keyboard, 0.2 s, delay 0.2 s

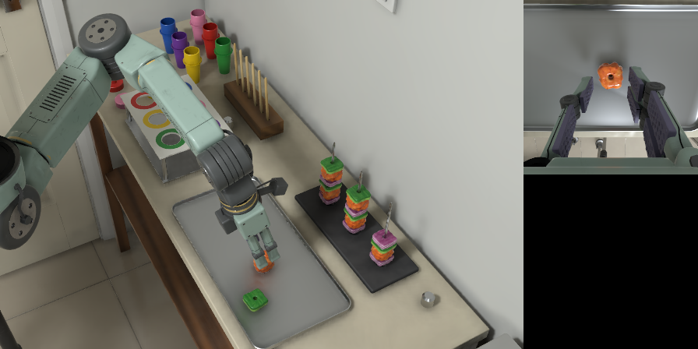R -11 983 809, 21 97 11, 47 0 -88, 44. Base. Camera 1049, 0 70 71, 100 1 0

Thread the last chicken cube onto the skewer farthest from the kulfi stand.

> f14 q3
